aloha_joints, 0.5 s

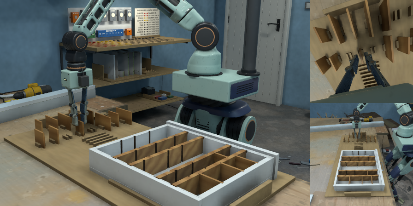R joints 54 46 36 103 -38 44 -87, 470 -225 855, 0 0 -100, -100 1 0, 24. Torso joints 368. Base. Camera 1201 867 1268, -69 -67 -26, -70 72 1
[0.947, 0.811, 0.630, 1.799, -0.667, 0.761, -1.520, 0.17, 0.368, 0.000, 0.000, 0.000]

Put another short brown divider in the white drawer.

[0.923, 0.840, 0.599, 1.804, -0.695, 0.717, -1.495, 0.00, 0.368, 0.000, 0.000, 0.000]
